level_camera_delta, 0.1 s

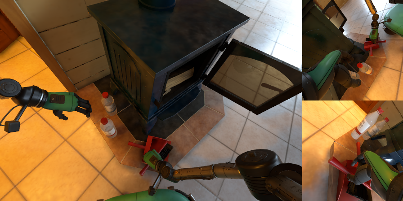R 58 829 75, 4 100 4, -74 0 67, 17, tips 15 24 125, 15 70 125, 6 43 71, -10 40 65, -22 40 58. L -257 521 211, 1 100 0, -97 0 -23, 70, tips 15 -4 124, 21 -89 125, 4 -89 125, -12 -90 122, -26 -88 109. Camera 978, 7 87 49, 100 -8 0

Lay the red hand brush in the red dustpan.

R500497500500500500499t500500500i500500500m500500502r500500501l500500501 L500500500t500501500i500500500m500500500r500501500l499496499
